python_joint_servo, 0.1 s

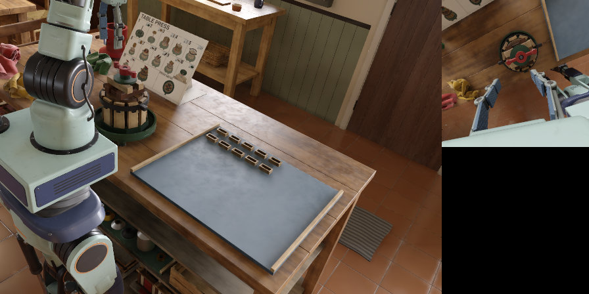R joints -22 22 23 96 -9 65 55, 401 313 352, -1 0 -100, -14 -99 0, 80. Torso joints 457. Base. Camera -375 -702 830, 69 45 -56, 63 -77 15
arm.servo_j([-0.389, 0.383, 0.393, 1.669, -0.152, 1.129, 0.961])
arm.gripper.move(0.080)
torso.move(0.457)
base.move(0.000, 0.000, 0.000)

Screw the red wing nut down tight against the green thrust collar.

finish()
